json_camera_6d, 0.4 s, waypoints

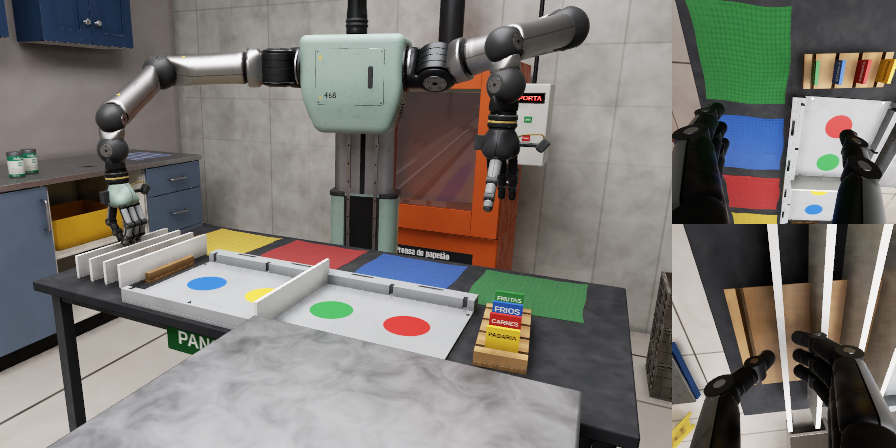R -566 34 1415, 5 97 23, 90 6 -44, 19, tips 0 -19 145, 23 18 146, 0 18 147, -23 18 146. L 342 -56 1125, -2 97 24, -46 21 -87, 126, tips 0 76 145, 23 -74 147, 0 -74 147, -23 -74 147. Base. Camera 460, 1 -97 -25
{"right": {"position": [-0.566, 0.034, 1.415], "rotation": [0.442, -0.226, 0.868, 0.896, 0.055, -0.441], "gripper": 0.019, "thumb": [0.000, -0.019, 0.145], "index": [0.023, 0.018, 0.146], "middle": [0.000, 0.018, 0.147], "ring": [-0.023, 0.018, 0.146]}, "left": {"position": [0.342, -0.056, 1.125], "rotation": [0.890, 0.125, -0.438, -0.455, 0.210, -0.865], "gripper": 0.126, "thumb": [0.000, 0.076, 0.145], "index": [0.023, -0.074, 0.147], "middle": [0.000, -0.074, 0.147], "ring": [-0.023, -0.074, 0.147]}, "base": [0.000, 0.000, 0.000]}

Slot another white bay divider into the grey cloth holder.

{"right": {"position": [-0.566, 0.050, 1.418], "rotation": [0.442, -0.230, 0.867, 0.896, 0.060, -0.440], "gripper": 0.020, "thumb": [0.000, -0.020, 0.145], "index": [0.023, 0.018, 0.146], "middle": [0.000, 0.018, 0.147], "ring": [-0.023, 0.018, 0.146]}, "left": {"position": [0.342, -0.056, 1.125], "rotation": [0.890, 0.125, -0.438, -0.455, 0.210, -0.865], "gripper": 0.126, "thumb": [0.000, 0.076, 0.145], "index": [0.023, -0.074, 0.147], "middle": [0.000, -0.074, 0.147], "ring": [-0.023, -0.074, 0.147]}, "base": [0.000, 0.000, 0.000]}
